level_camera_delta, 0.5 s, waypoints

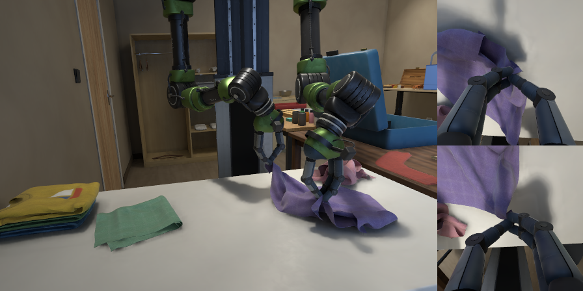R 142 247 806, 1 100 0, -98 1 -22, 0, tips 0 -4 144, 12 4 146, -12 3 146. L 226 270 599, 0 100 0, -97 0 -22, 0, tips 0 6 145, 12 -3 146, -12 -5 147. Base. Camera 1149, -1 24 97, 100 4 0

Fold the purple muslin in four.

R520500504500493500500t500521487i500483491m500482491 L533500510500493500500t500476486i500518491m500520490 B500501469
